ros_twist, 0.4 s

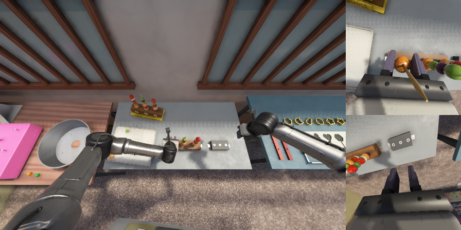R 436 -355 318, 0 0 -100, 0 -100 0, 24. L 408 36 178, 63 1 -78, 2 -100 0, 37. Base. Head 6 64. Camera 221 6 940, 43 4 -90, 10 -99 0

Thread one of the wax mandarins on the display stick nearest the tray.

right_twist: {linear: {x: 0.000, y: 0.000, z: 0.000}, angular: {x: 0.00, y: 0.00, z: 0.00}}
right_gripper: {position: 0.024}
left_twist: {linear: {x: -0.002, y: -0.001, z: -0.188}, angular: {x: 0.00, y: 0.00, z: 0.00}}
left_gripper: {position: 0.032}
cmd_vel: {linear: {x: 0.000, y: 0.000}, angular: {z: 0.000}}
head: {pan: 0.00, tilt: 0.00}
